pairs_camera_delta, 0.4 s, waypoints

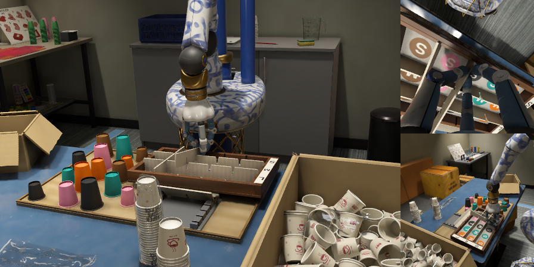R 3 40 1294, 9 92 38, 94 5 -35, 8, tips 0 -7 146, 11 9 147, -13 7 147. Base. Camera 546, -4 -94 -34

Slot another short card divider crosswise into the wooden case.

position x=-1 y=-3 z=-2 rotation rx=+4.6 ry=+0.4 rz=-1.8 grip=-8 thumb thumb_x=+0 thumb_y=+5 thumb_z=-3 index index_x=-1 index_y=-2 index_z=-1 middle middle_x=-1 middle_y=-5 middle_z=+0 | base forward=+0 left=+0 turn_left=+0.0
